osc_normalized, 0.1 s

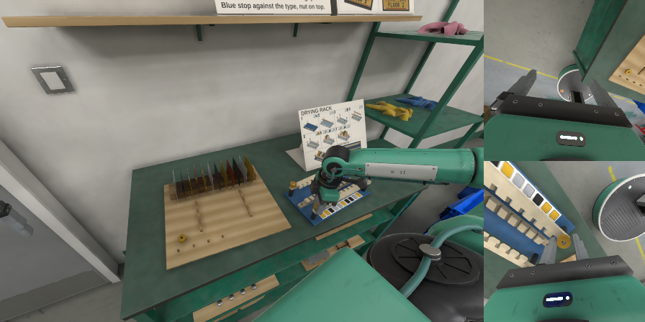R 341 -500 85, 0 0 -100, -79 61 0, 34. L 553 288 264, 0 0 -100, 0 -100 0, 110. Base. Head -32 38. Camera 127 -46 625, 67 -41 -62, -53 -85 0

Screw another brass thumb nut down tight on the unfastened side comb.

[0.000, 0.000, 0.000, 0.001, 0.001, 0.291, 0.39, 0.000, 0.000, 0.000, 0.000, 0.000, 0.000, -1.00, 0.000, 0.000, 0.000, 0.000, 0.000]
